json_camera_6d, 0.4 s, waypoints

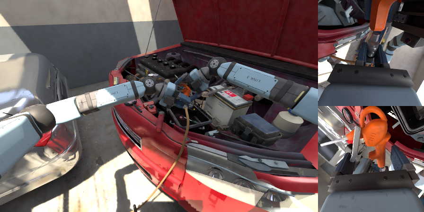R 119 -72 629, -68 51 52, 67 73 17, 94. L 115 -14 566, 91 40 8, 37 -72 -58, 22. Camera 571, 0 -81 -58
{"right": {"position": [0.119, -0.072, 0.629], "rotation": [0.294, -0.463, 0.836, 0.668, 0.725, 0.167], "gripper": 0.094}, "left": {"position": [0.115, -0.014, 0.566], "rotation": [0.174, -0.560, 0.810, 0.374, -0.723, -0.580], "gripper": 0.022}}

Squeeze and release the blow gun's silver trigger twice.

{"right": {"position": [0.121, -0.073, 0.632], "rotation": [0.302, -0.469, 0.830, 0.664, 0.728, 0.170], "gripper": 0.054}, "left": {"position": [0.114, -0.014, 0.565], "rotation": [0.173, -0.563, 0.808, 0.372, -0.723, -0.582], "gripper": 0.000}}
